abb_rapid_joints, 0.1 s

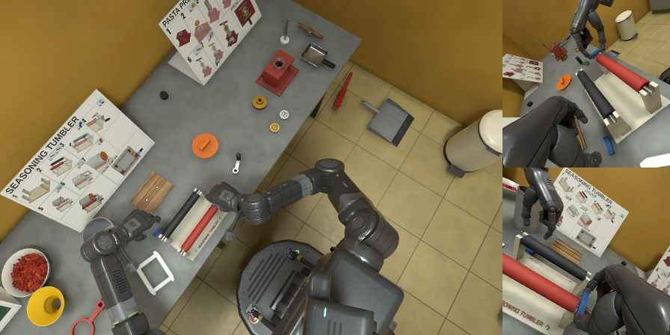R joints 32 31 -48 128 9 -89 59, 434 -94 109, 17 12 -98, 99 0 17, 19, tips 15 23 124, 16 70 125, 6 45 63, -10 43 56, -22 42 51. L joints 69 22 -60 56 95 -79 -69, 565 98 96, 0 0 -100, 7 100 0, 33, tips 15 -14 124, 15 -80 126, 7 -43 74, -10 -41 66, -21 -39 59. Torso joints 282. Base. Camera 213 5 1225, 17 -23 -96, -82 -58 -1
T_ROB_R: MoveAbsJ [31.9,31.1,-47.9,128.2,9.1,-88.6,59.1], vmax, fine, tool0;
T_ROB_R: g_MoveTo 19.1;
T_ROB_R: Set_thumb [15.0,23.1,124.4];
T_ROB_R: Set_index [15.7,69.7,125.2];
T_ROB_R: Set_middle [6.5,44.6,62.7];
T_ROB_R: Set_ring [-10.1,42.7,55.6];
T_ROB_R: Set_little [-22.0,42.0,50.6];
T_ROB_L: MoveAbsJ [68.7,21.8,-60.0,56.5,94.7,-78.9,-68.5], vmax, fine, tool0;
T_ROB_L: g_MoveTo 33.2;
T_ROB_L: Set_thumb [15.1,-13.5,124.4];
T_ROB_L: Set_index [15.3,-80.2,125.6];
T_ROB_L: Set_middle [6.5,-43.2,74.0];
T_ROB_L: Set_ring [-9.7,-40.6,66.4];
T_ROB_L: Set_little [-21.4,-38.7,59.2];
Set_torso [281.7];
Set_base [0.0,0.0,0.0];

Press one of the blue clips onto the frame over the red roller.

T_ROB_R: MoveAbsJ [35.1,30.3,-46.8,125.3,16.3,-91.5,58.5], vmax, fine, tool0;
T_ROB_R: g_MoveTo 4.3;
T_ROB_R: Set_thumb [17.0,52.1,114.9];
T_ROB_R: Set_index [19.4,42.7,115.6];
T_ROB_R: Set_ring [-10.4,42.7,55.5];
T_ROB_R: Set_little [-21.5,41.6,51.0];
T_ROB_L: MoveAbsJ [68.8,21.7,-60.0,56.4,94.7,-79.0,-68.5], vmax, fine, tool0;
T_ROB_L: g_MoveTo 33.4;
T_ROB_L: Set_thumb [15.2,-13.2,124.4];
T_ROB_L: Set_index [15.4,-80.4,125.6];
T_ROB_L: Set_middle [6.5,-43.2,74.1];
T_ROB_L: Set_ring [-9.8,-40.7,66.5];
T_ROB_L: Set_little [-21.2,-38.6,59.2];
Set_torso [280.7];
Set_base [-0.1,-0.2,0.0];
